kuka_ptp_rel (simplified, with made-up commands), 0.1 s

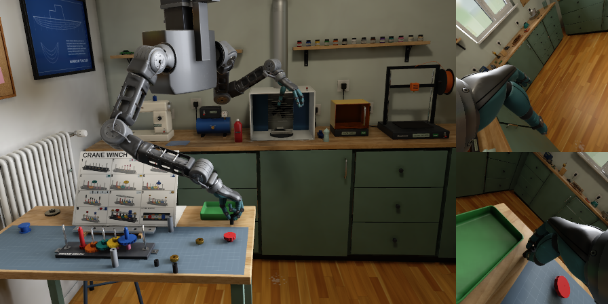R joints -8 39 -22 95 55 -41 -36, 405 -256 37, 0 -1 -100, 70 71 -1, 5, tips 15 38 123, 24 58 125, 6 58 125, -10 41 61. L joints -39 28 50 144 56 -82 -1, 303 439 354, 0 0 -100, -100 0 0, 96, tips 15 12 123, 21 -106 124, 4 -106 125, -13 -107 122. Torso joints 568. Base. Camera 1159 -1285 660, -57 77 -28, 81 58 -5

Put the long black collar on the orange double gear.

R: PTP_REL {A1 -0.56, A2 1.17, A3 0.54, A4 1.73, A5 0.47, A6 -0.74, A7 0.43}
R: GRIP(0.0)
R: SET_ring({ring_x 0.0, ring_y 0.5, ring_z -1.5})
L: PTP_REL {A1 -0.03, A2 -0.05, A3 -0.01, A4 0.04, A5 -0.02, A6 0.01, A7 0.00}
